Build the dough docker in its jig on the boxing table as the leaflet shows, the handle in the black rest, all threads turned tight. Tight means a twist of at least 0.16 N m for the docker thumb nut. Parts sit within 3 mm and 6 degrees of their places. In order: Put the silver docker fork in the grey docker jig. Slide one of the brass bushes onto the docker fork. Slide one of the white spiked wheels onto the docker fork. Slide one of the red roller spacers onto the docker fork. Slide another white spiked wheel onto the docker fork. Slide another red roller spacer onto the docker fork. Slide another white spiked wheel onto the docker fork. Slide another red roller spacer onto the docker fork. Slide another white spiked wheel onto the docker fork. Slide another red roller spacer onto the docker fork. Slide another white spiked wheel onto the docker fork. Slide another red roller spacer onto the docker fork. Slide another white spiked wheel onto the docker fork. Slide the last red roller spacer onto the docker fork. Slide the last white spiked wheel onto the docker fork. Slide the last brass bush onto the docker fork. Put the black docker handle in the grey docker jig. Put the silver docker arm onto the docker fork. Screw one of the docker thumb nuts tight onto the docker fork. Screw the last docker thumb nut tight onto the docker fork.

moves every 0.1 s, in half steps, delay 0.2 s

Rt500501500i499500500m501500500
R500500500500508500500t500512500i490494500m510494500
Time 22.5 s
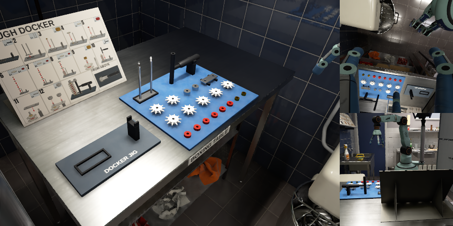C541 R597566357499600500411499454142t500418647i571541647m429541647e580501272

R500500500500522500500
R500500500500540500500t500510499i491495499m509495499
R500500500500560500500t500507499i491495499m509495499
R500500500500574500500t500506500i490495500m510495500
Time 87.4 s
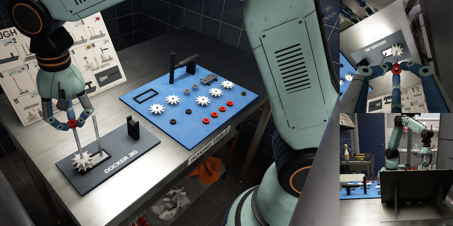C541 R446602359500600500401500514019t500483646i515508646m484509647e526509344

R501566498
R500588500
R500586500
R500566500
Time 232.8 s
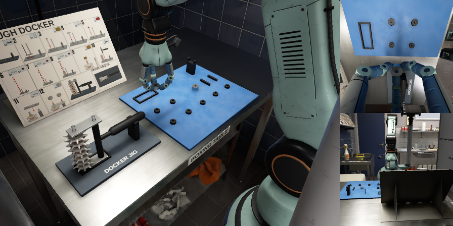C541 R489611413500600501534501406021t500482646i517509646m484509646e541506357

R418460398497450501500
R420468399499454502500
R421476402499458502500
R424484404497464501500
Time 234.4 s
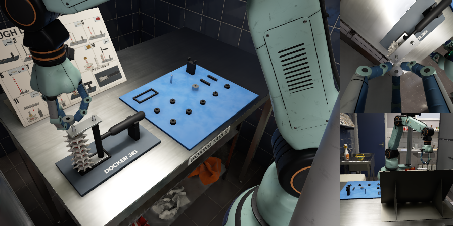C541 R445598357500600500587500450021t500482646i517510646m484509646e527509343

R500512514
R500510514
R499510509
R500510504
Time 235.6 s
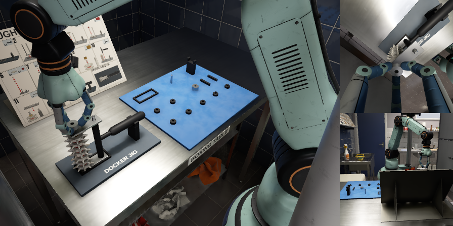C541 R445605360500600500587500450021t500482646i517510646m484509646e525510344

R500502500500534500500
R500500500500556500500i491497496m508495496
R500500500500576500500t500507497i490496495m509494495
R500502500500594500500t500508497i489495495m510494495
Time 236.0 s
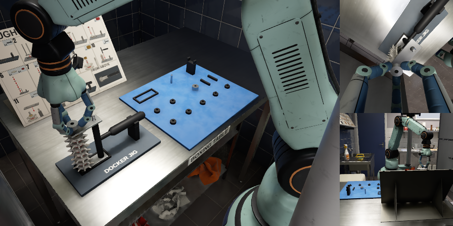C541 R445605360500600500577500436021t500482646i517509646m484509646e525510344

R500502500500608500500t500508496m511494494
R500500500500614500500i489495495
R498500499500614500500
R498500499500616500500m510493495
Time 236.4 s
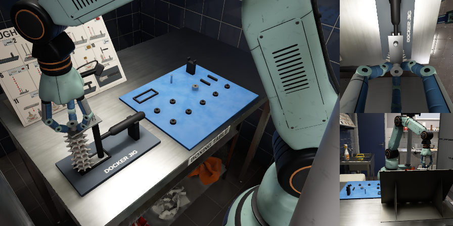C541 R445605360500600500513500401021t500482646i517509646m484509646e525510344

R500500500500616500500
R500500500500616500500
R500500500500616500500
R500500500500614500500
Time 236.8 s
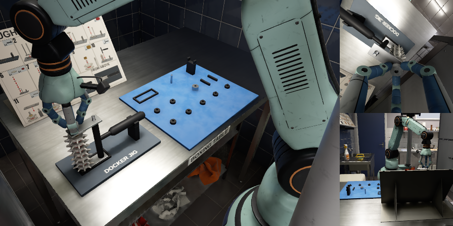C541 R445605360500600500433500426021t500482646i517509646m484509646e525510344

R500500500499614502500
R500502500499616502500
R500500500500614500500
R497500501500616500500
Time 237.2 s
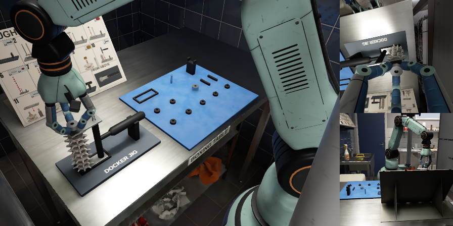C541 R445605360500600500400500503021t500482646i517509646m484509646e525510344

R499502502500614500500
R500500500500614500500
R500500500500616500500
R500502500500616500500
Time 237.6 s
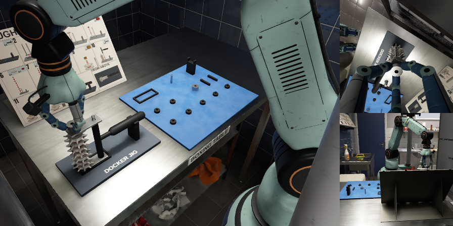C541 R445605360500600500438500578021t500482646i517509646m484509646e525510344

R500502500502616501500
R500500500502616501500
R500500500499614502500
R500500500499616502500
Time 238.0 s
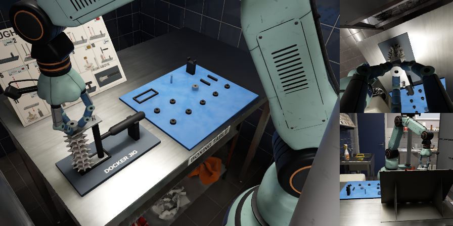C541 R445605360500600500520500598021t500482646i516509646m484509646e525510344

R500500500500614500500
R500502500500616500500
R500502500500606500500
R500500500500566500500
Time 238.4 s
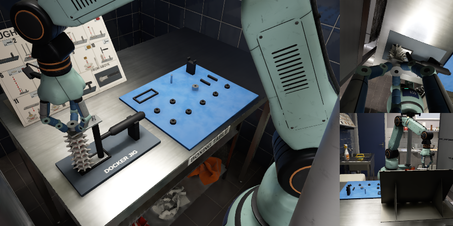C541 R445605360500600500588500548021t500482646i516509646m484509646e525510344

R500500500500526500500
Rt500506498i490497496m509495496
Rt500505499i492498497m507496497
Rt500504499i494498498m505497498
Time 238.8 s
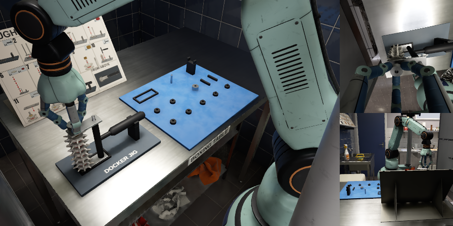C541 R445605360500600500600500509021t500482646i516509646m484509646e525510344

R500502500500496500500t500502499i498499499m502499499
R500502500500488500500t500499499i501500500m499500500
R500502500500468500500t500497500i503501500m498501500
R500502500500444500500t500497500m498502500
R500500500500418500500
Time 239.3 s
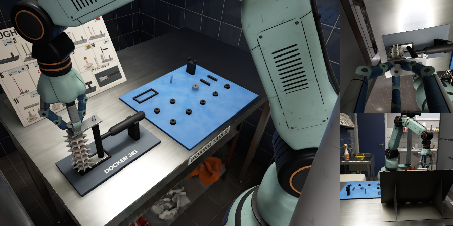C541 R445605360500600500599500513023t500481646i517510646m483509646e525510344

R500500500500398500500i501501500m498501500
R500500500500390500500t500499500i501501500m498501500
R500500500500390500500t500498500i501501500
R500500500500392500500
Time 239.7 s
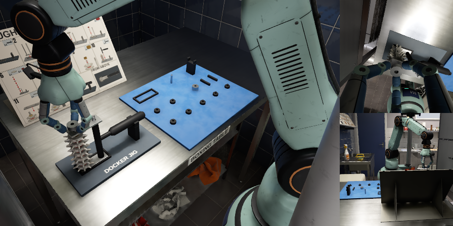C541 R445605360500600500576500565028t500478646i520511646m481511646e525510344

R500500500500390500500
R500500500500390500500
R500500500500390500500
R500500500500392500500m500501500
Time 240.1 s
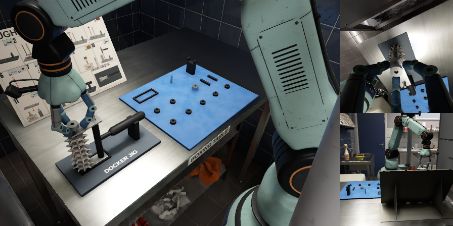C541 R445605360500600500503500600031t500476646i520512646m479511646e525510344

R500500500500392500500
R499500502501392498500
R499500502501390498500
R500500500500390500500
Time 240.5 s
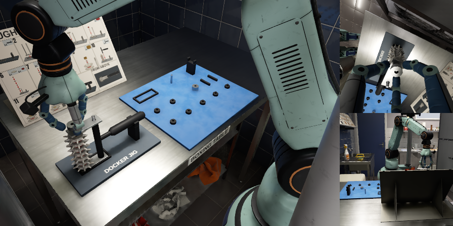C541 R445605360500600500429500570032t500476646i520512646m479512646e525510344

R500500500500390500500
R500500500500390500500
R500500500500390500500
R500500500500390500500
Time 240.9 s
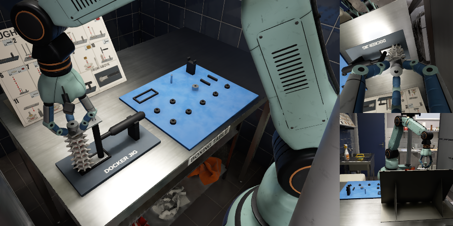C541 R445605360500600500400500495032t500476646i520512646m479512646e525510344

R500500500501390498500
R500500500501390498500
R500500500500390500500
R500500500500390500500
